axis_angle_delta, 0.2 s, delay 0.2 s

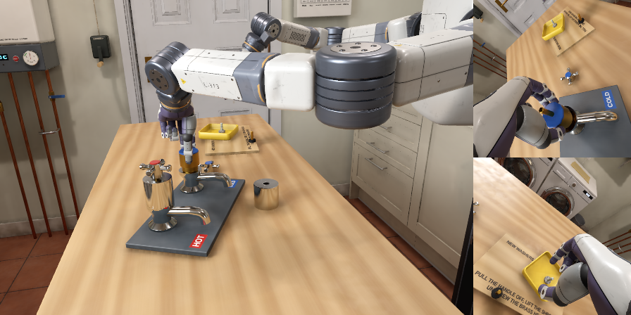R 611 -206 153, 0 0 -100, 96 29 0, 25, tips 15 19 125, 15 74 125, 7 44 74, -10 41 66, -22 39 59. L 650 181 98, 0 1 -100, -31 95 1, 36, tips 15 -21 124, 24 -72 125, 6 -71 125, -10 -40 62, -21 -39 56. Base. Camera 412 912 368, 17 -92 -35, -99 -16 -4

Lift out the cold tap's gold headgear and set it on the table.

right position: 0.0 0.0 -0.1; gripper: 2.5; thumb: 0.0 0.0 0.0; index: 0.0 0.0 0.1; middle: 0.0 0.0 0.0; ring: 0.0 0.0 0.0; little: 0.0 0.0 -0.1
left position: 0.0 0.0 0.1; rotation: 0.00 -0.01 1.00 40.7; gripper: 2.1; thumb: 0.1 -1.4 -0.3; index: -0.1 0.8 -0.2; middle: 0.0 0.7 -0.2; ring: 0.0 0.0 -0.4; little: 0.0 -0.1 -0.3
base: 0.0 0.0 0.0
